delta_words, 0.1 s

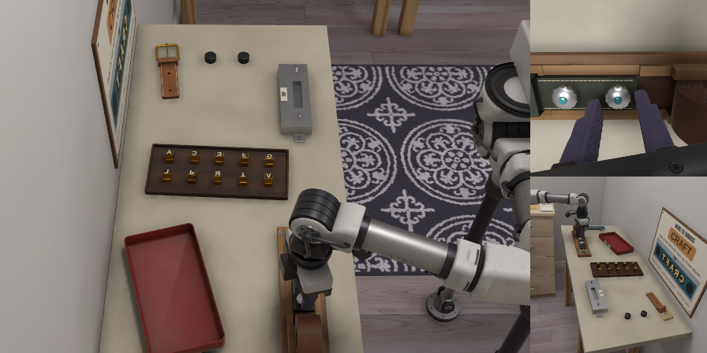R 101 1153 680, 0 100 1, 24 1 -97, 32. Camera 1990, 2 78 63, 100 -3 0

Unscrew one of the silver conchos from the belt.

R down 14 cw 3 close 7
